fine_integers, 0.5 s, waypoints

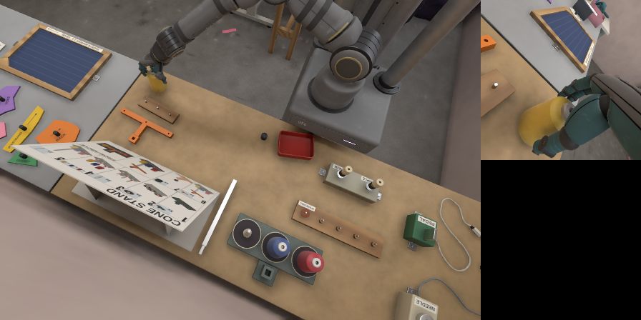R 200 -580 57, 0 0 -100, -3 -100 0, 66, tips 13 0 105, 18 78 105, 3 79 106. Base. Camera 620 -101 761, -35 -10 -93, -40 91 5
19969,-58005,5716,31389,-419,0,6583,1287,11,10468,1830,7824,10541,319,7884,10563,0,0,0

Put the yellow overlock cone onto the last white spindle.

19940,-58013,5630,31390,-418,-1,4265,1292,1225,10470,1788,6511,10542,320,6565,10565,3,3,2
